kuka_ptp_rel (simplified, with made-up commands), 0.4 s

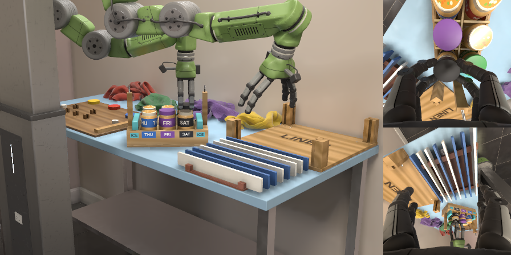R joints 70 15 66 18 130 152 -111, 290 -608 221, 11 33 -94, -95 31 0, 126, tips 18 -74 147, 18 74 147, -18 74 147, -18 -74 147. L joints -56 19 23 65 129 136 51, 362 -214 143, 0 0 -100, 69 73 0, 35, tips 19 24 146, 18 -26 146, -18 -27 146, -18 26 146. Torso joints 835. Base. Camera -818 -1402 532, 69 67 -27, 70 -71 0

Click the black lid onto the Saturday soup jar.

R: PTP_REL {A1 0.00, A2 0.09, A3 -0.12, A4 0.00, A5 0.03, A6 -0.04, A7 0.03}
L: PTP_REL {A1 0.01, A2 0.35, A3 -2.03, A4 -0.12, A5 2.20, A6 -3.20, A7 2.19}
L: GRIP(19.7)
L: SET_index({index_x 1.0, index_y 0.0, index_z 0.0})
L: SET_ring({ring_x 1.0, ring_y -0.1, ring_z 0.0})
